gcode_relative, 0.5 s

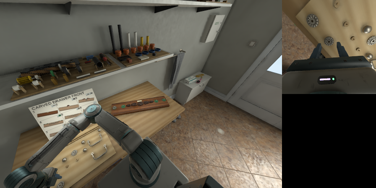R 339 406 54, 0 0 -100, 82 -57 0, 50. Base. Camera -14 94 773, 55 -50 -67, -67 -74 0

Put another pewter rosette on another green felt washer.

G91 G1 X0.2 Y0.7 Z-28.2
